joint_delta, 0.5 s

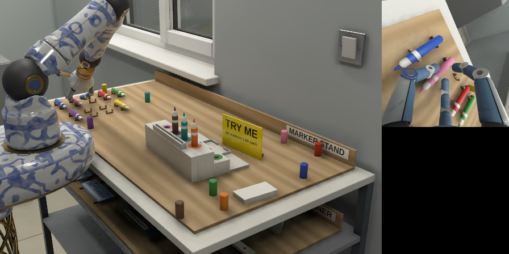R joints -7 57 51 109 76 -3 -77, 371 491 50, 0 70 -71, 86 36 36, 31, tips 0 -22 147, 21 12 147, -21 12 147. Torso joints 584. Base. Camera -270 -1221 612, 53 77 -37, 82 -57 -2

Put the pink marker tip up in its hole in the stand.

R532572549494434441509486t500504500i493495500m507496500 B500500500
